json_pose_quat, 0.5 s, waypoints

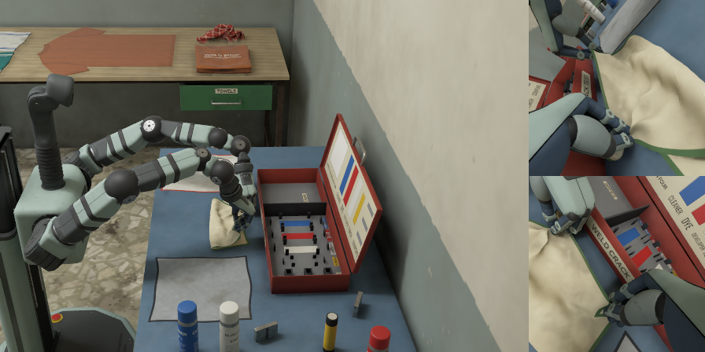R 595 -113 60, -26 0 -96, 96 13 -26, 0, tips 12 38 104, 19 46 107, 4 34 103, -11 38 102. L 622 36 14, 1 -2 -100, -21 98 -2, 0, tips 13 -29 105, 18 -40 105, 3 -40 106, -11 -38 102. Base. Camera 528 -1606 1132, 8 85 -52, 100 -8 3
{"right": {"position": [0.595, -0.113, 0.060], "rotation": [0.101, -0.653, -0.745, 0.086], "gripper": 0.000, "thumb": [0.012, 0.038, 0.104], "index": [0.019, 0.046, 0.107], "middle": [0.004, 0.034, 0.103], "ring": [-0.011, 0.038, 0.102]}, "left": {"position": [0.622, 0.036, 0.014], "rotation": [0.005, -0.107, 0.994, -0.008], "gripper": 0.000, "thumb": [0.013, -0.029, 0.105], "index": [0.018, -0.040, 0.105], "middle": [0.003, -0.040, 0.106], "ring": [-0.011, -0.038, 0.102]}, "base": [0.000, 0.000, 0.000]}

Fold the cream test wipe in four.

{"right": {"position": [0.589, -0.113, 0.066], "rotation": [0.100, -0.653, -0.746, 0.086], "thumb": [0.018, 0.073, 0.081], "index": [0.015, 0.020, 0.093], "middle": [0.005, 0.027, 0.098], "ring": [-0.010, 0.038, 0.102]}, "left": {"position": [0.611, 0.037, 0.022], "rotation": [0.003, -0.109, 0.994, -0.007], "thumb": [0.018, -0.068, 0.082], "index": [0.014, -0.019, 0.092], "middle": [0.005, -0.026, 0.098]}}
